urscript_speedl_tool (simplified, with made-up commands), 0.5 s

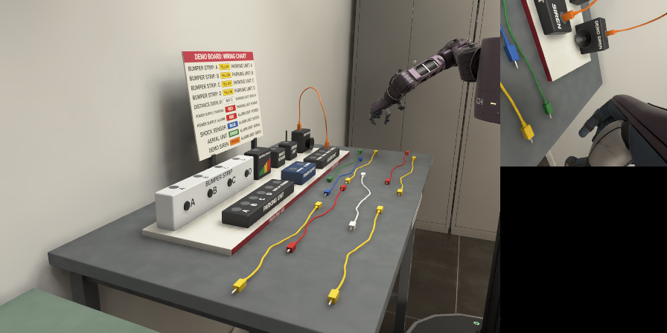R 510 263 1645, 29 82 50, -92 11 37, 16, tips 12 19 104, 13 59 106, 6 37 62, -8 33 55, -18 33 50. Base. Camera 396, 0 26 97, 100 1 0

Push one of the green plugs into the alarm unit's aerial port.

speedl(in_tool([0.008, 0.078, 0.029, -0.11, -0.14, 0.09]), a=5)
rq_move(204)
set_thumb([0.000, 0.000, 0.000])
set_index([0.000, 0.000, 0.000])
set_middle([0.000, 0.000, 0.000])
set_ring([0.000, 0.000, 0.000])
set_little([0.000, 0.000, 0.000])
set_base([0.000, 0.000, 0.000])
